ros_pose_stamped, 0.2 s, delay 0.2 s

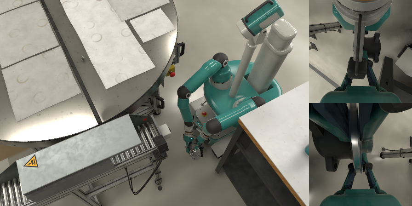R 463 115 192, 32 60 -73, 89 8 46, 8. L 416 146 275, 45 12 -89, -89 -8 -46, 8. Camera 941 670 2212, -19 -45 -87, -88 46 -5
right_pose: {position: {x: 0.4635, y: 0.1149, z: 0.1920}, orientation: {x: -0.573, y: -0.733, z: -0.361, w: 0.063}}
right_gripper: {position: 0.0077}
left_pose: {position: {x: 0.4157, y: 0.1460, z: 0.2747}, orientation: {x: -0.723, y: 0.648, z: -0.128, w: 0.201}}
left_gripper: {position: 0.0077}

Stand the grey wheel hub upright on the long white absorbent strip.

right_pose: {position: {x: 0.4646, y: 0.1139, z: 0.2379}, orientation: {x: -0.576, y: -0.728, z: -0.366, w: 0.068}}
right_gripper: {position: 0.0000}
left_pose: {position: {x: 0.4134, y: 0.1456, z: 0.3186}, orientation: {x: -0.723, y: 0.650, z: -0.124, w: 0.200}}
left_gripper: {position: 0.0004}
